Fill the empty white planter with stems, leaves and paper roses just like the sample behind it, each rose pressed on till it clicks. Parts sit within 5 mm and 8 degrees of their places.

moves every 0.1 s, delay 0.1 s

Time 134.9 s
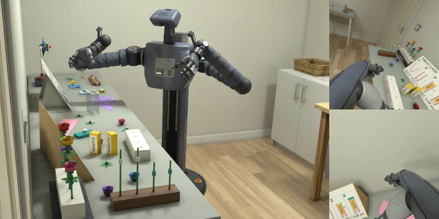C518 R394604768503553415400503498096t515488623i521606624m504606625r487607622l472604602e375622860 L518604727420554473464493593096t515512623i521394624m504394625r487393622l472396602e608630769

hold
R500497500 L500497500
R500491500e500491500 L500491500e500491500
R500483500e500483501 L500483500e501483501
R500476501e500477500 L500476501e500477500
R501473501e500476498 L500473501e498476498
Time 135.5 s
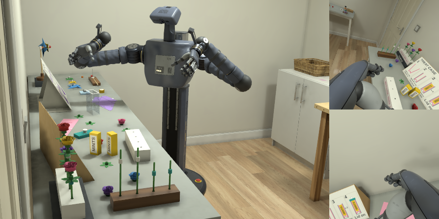C518 R394597768503553415400503498096t515488623i521606624m504606625r487607622l472604602e375616860 L518597727420553473464493593096t515512623i521394624m504394625r487393622l472396602e608624769

R500473500e500476497 L500474500e498476498
R500477499e500478499 L500477499e499478499
R500480500e500479501 L500480500e500479500
R500480501e500480501 L500480500e501480501
R500484501e500481503 L501483501e503481503
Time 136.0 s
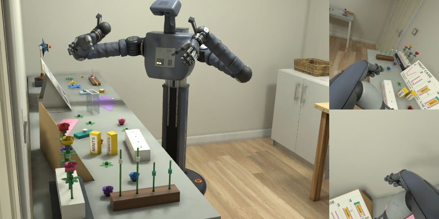C518 R394584768503553415400503498096t515488623i521606624m504606625r487607622l472604602e375604859 L518584727420554473464493593096t515512623i521394624m504394625r487393622l472396602e607612768

R500491500e500487504 L500491500e503488503
L500498500
hold
hold
hold
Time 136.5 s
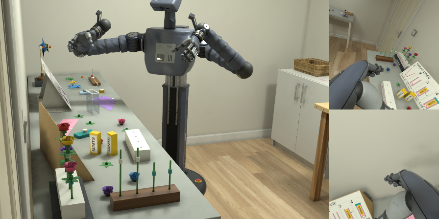C518 R394582768503553415400503498096t515488623i521606624m504606625r487607622l472604602e375601860 L518582727420554473464493593096t515512623i521394624m504394625r487393622l472396602e608609769

hold
B500500504
B500500514
B500500527
R502500499 L502500500 B500500540
L503500500 B500500551
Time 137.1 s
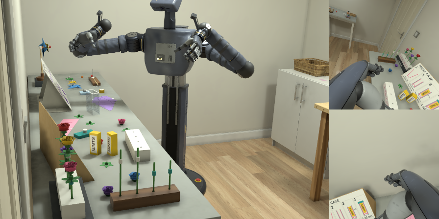C518 R399582762508553415400503493096t515488623i521606624m504606625r487607622l472604602e376601850 L526582728422554469459493591096t515512623i521394624m504394625r487393622l472396602e615609776

R502499499 B500500561
R501499499 B500500568
L501500500 B500500573
R501500500 B500500576
B500500577
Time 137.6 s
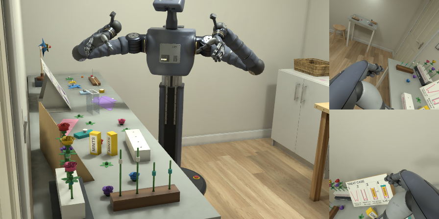C518 R430582737528553420405503469096t515488623i521606624m504606625r487607622l472604602e385601815 L560582735431554451439493579096t515512623i521394624m504394625r487393622l472396602e636609805

B500500577
B500500574
B500500568
B500500560
B500500551
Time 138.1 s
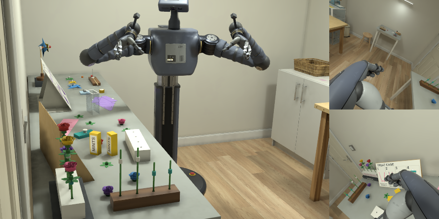C518 R466582720547553429416503446096t515488623i521606624m504606625r487607622l472604602e401601788 L593582750445553435421493561096t515512623i521394624m504394625r487393622l472396602e647609833

B500500541
R498500500 B500500529
L498499499 B500500516
R497500501 B502500505
B507500500
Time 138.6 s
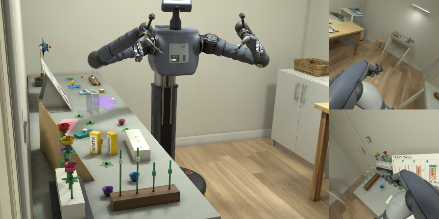C518 R487582715556553436424503435096t515488623i521606624m504606625r487607622l472604602e413601774 L608582762455553428413493549096t515512623i521394624m504394625r487393622l472396602e651609851

L499500499 B516500499
B525500499
B534500500
B542500500
L500501498 B550500500
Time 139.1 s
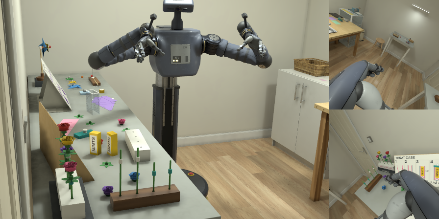C518 R490582704556553436424503435096t515488623i521606624m504606625r487607622l472604602e417601760 L612582751455553428413493549096t515512623i521394624m504394625r487393622l472396602e656609837

B556500500
B561500500
B565500500
B568500501
B570500501
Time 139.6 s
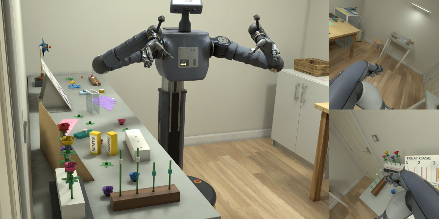C518 R499582677556553436424503435096t515488623i521606624m504606625r487607622l472604602e426601736 L621582724455553429413493549096t515512623i521394624m504394625r487393622l472396602e664609813

B570500501
B570500500
B568500500
B566500500
B561500500
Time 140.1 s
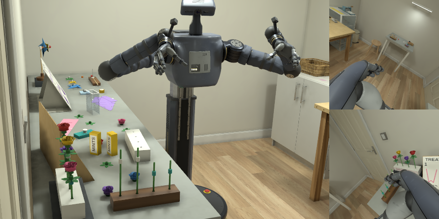C518 R512582641556553436424503435096t515488623i521606624m504606625r487607622l472604602e438601700 L634582688455554429413493549096t515512623i521394624m504394625r487393622l472396602e677609777

B556500500
B550500501
B543500501
B535500500
B526500500
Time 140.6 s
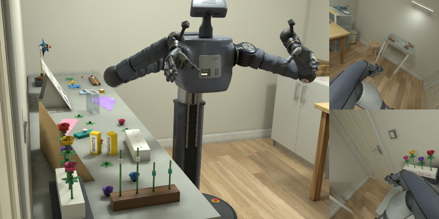C518 R523582612556553437424503435096t515488623i521606624m504606625r487607622l472604602e449601669 L644582659455554429413493549096t515512623i521394624m504394625r487393622l472396602e687609747

B518500500
B509500500
B502500497
B499500491
B499500483
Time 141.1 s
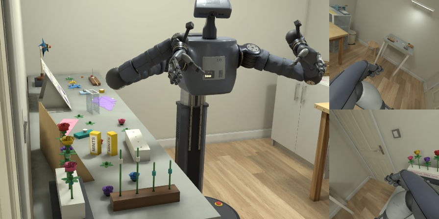C518 R524582606556553436424503435096t515488623i521606624m504606625r487607622l472604602e450601666 L646582653455554429413493550096t515512623i521394624m504394625r487393622l472396602e689609741

B500500474
R499501498 L499501498 B500500466
R498500499 B500500459
B500500453
L499499501 B500500446
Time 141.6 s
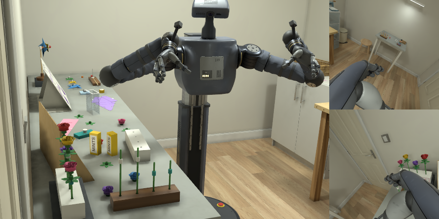C518 R506582611548553430417503445096t515488623i521606624m504606625r487607622l472604602e438601681 L633582642447554434420493559096t515512623i521394624m504394625r487393622l472396602e685609724

L499499500 B500500440
B500500434
R499501500 B500500430
L499500500 B500500425
B500500422
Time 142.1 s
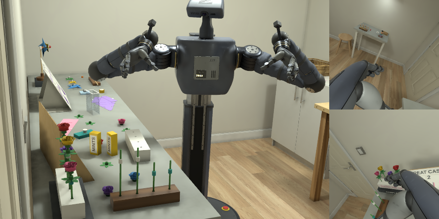C518 R471582626530553421406503466096t515488623i521606624m504606625r487607622l472604602e422601712 L602582627433554449436493577096t515512623i521394624m504394625r487393622l472396602e671609692

B500500419
B500500417
B500500416
B500500416
R500499501 L500499501 B500500416
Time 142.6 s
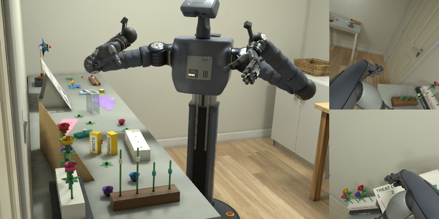C518 R437582654507553415400503493096t515488623i521606624m504606625r487607622l472604602e413601745 L563582618421554469460493591096t515512623i521394624m504394625r487393622l472396602e650609665

B500500417
B500500419
B500500422
B500500425
B500500430
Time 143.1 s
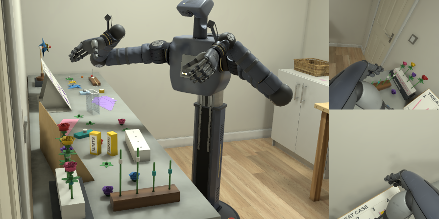C518 R408582698479553418404503526096t515488623i521606624m504606625r487607622l472604602e417600796 L515582623416554497492493599096t515512623i521394624m504394625r487393622l472396602e610609636

B500500435
L501500500 B500500441
R501500499 B500500446
B500500453
B500500460
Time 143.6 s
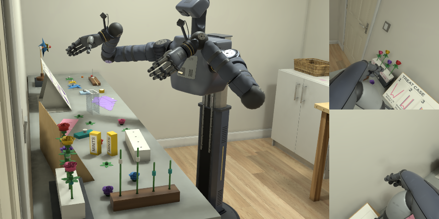C518 R398582729463553424411503546096t515488623i521606624m504606625r487607622l472604602e425601820 L488582634417554515513493599096t515512623i521394624m504394625r487393622l472396602e586609628

L501500499 B500500468
B500500476
R500500499 B500500484
R500500498 L502500499 B500500492
hold
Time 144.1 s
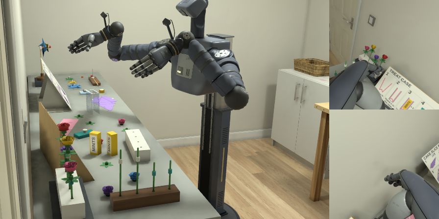C518 R396582747454553429417503556096t515488623i521606624m504606625r487607622l472604602e433601834 L474582642419554524524493597096t515512623i521394624m504394625r487393622l472396602e571609625

hold
hold
hold
hold
hold
Li501500500r500511501l500502501
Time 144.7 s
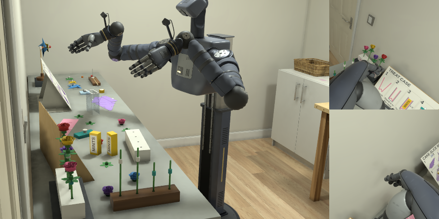C518 R396582747454553429417503556096t515488623i521606624m504606625r487607622l472604602e433601833 L474582642419554524524493597096t515512623i521394624m504394625r487393622l472396602e571609625

Li502500500m501500500r500542494l502524507
Li502500500m502500500r502563467l506554496
Lr503550448l507561468
Ll505538455
Ll501511465
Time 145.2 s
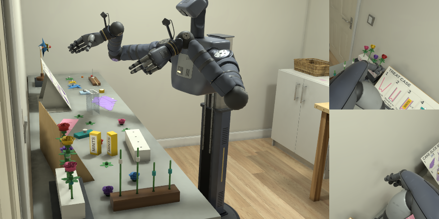C518 R396582747454553429417503556096t515488623i521606624m504606625r487607622l472604602e433601833 L474582642419554524524493597096t515512623i523394624m506394625r490460575l479462577e571609625

Ll500500486
Lr500500495l501500495
Ll501499497
Ri501500500r500489501l500498501 Lr500500498l501500498
Ri502500500m501500500r500458494l502476507 Lr500500499l500499499
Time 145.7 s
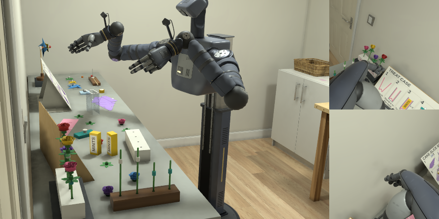C518 R396582747454553429417503556096t515488623i521606624m504606625r487604622l472604603e433601833 L474582642419554524524493597096t515512623i523394624m506394625r490460567l479462560e571609625

Ri502500500m502500500r502437467l506446496
Rm502500500r503450448l507439468
Rl505462455
Rl501489465
Rl500500486
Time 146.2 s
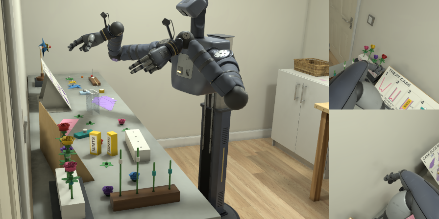C518 R396582747454553429417503556096t515488623i523606624m506606625r490540571l479538566e433601833 L474582642419554524524493597096t515512623i523394624m506394625r490460566l479461560e571609625

Rr500501495l501500495 Lt500499500i500502500m500501500
Rl501501497 L506503497500500499500t500491501i500512501m500509500
Rl500501497 L514508491499500497500t500488501i501515501m500512500
Rr500500499l500501499 L523515483497501494500t500486501i501513500m500512500
L531521475496502492500t500489500i500512500m500512500
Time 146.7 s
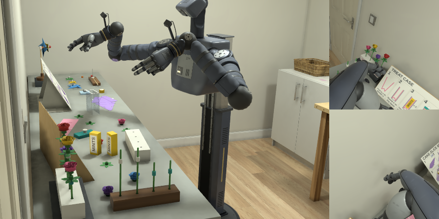C518 R395582747454553429417503556096t515488623i523606624m506606625r490540566l479539560e433601833 L479586638422558523524494597078t515500624i524410625m506405625r490460566l479461560e580608625

L533526470495502489500t500489500i500512500m500512500
L530528467494502487500t500488500i500506500m500512500
L525529465494502485500t500494500i500505500m500505500
L520530464493502484500t500496500m500505500
L516530462493502484500t500502500i500501500m501500500
